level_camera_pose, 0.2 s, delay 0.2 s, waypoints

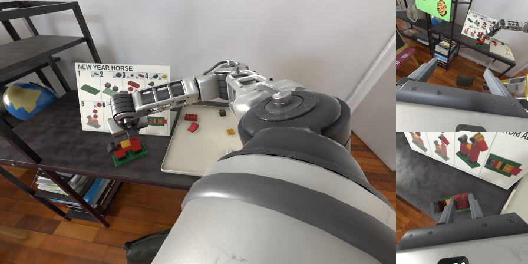R -250 416 446, -29 85 45, 84 0 54, 31. L -436 248 -303, -9 34 94, 99 -4 11, 110. Base. Head -62 43. Camera 524, 0 68 74, 100 0 0
R438604362471585545584500554031 L391562174491534594599496511110 B500500500 E500500

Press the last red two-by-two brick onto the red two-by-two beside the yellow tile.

R438605362472585544584500554000
